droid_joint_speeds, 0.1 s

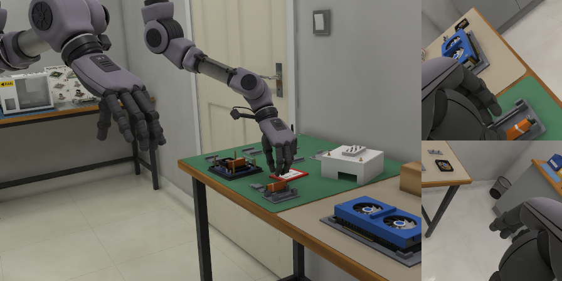R joints -14 8 119 5 -68 4, 400 -300 303, 0 0 -100, 100 0 0, 96, tips 15 -12 123, 26 105 124, 5 106 125, -16 106 122, -40 102 103. L joints 0 2 69 32 -40 -50, 415 230 75, -1 0 -100, -86 51 0, 16, tips 15 -32 124, 22 -63 125, 5 -62 126, -11 -40 66, -27 -38 59. Torso joints 763. Base. Camera 893 -809 475, -53 81 -26, 84 53 -7

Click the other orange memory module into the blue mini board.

[0.00, 0.00, 0.00, 0.00, 0.00, 0.00, 0.00, 0.000, 0.000, 0.000, 0.000, 0.000, 0.000, 0.000, 0.000, 0.000, 0.000, 0.000, 0.000, 0.000, 0.000, 0.000, 0.02, 0.01, -0.10, 0.06, 0.06, -0.07, 0.84, 0.000, 0.000, 0.000, 0.000, 0.000, 0.000, 0.000, 0.000, 0.000, 0.000, 0.000, 0.000, 0.000, 0.000, 0.000, 0.000, 0.000, 0.000, 0.00]
